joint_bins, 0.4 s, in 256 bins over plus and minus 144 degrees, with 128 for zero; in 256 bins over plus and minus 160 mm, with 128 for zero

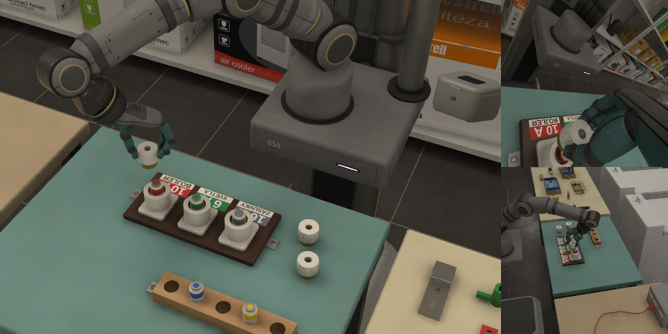R joints 32 43 9 59 10 112 -152, 438 -162 973, 0 0 -100, -64 77 0, 26, tips 13 19 105, 17 59 105, 3 57 105. Torso joints 499. Base. Camera 1153 365 1775, -65 -31 -69, -43 90 0

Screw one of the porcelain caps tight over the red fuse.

127 129 128 128 126 127 127 36 127 128 127 128 128 128 128 128 128 128 128 128 128
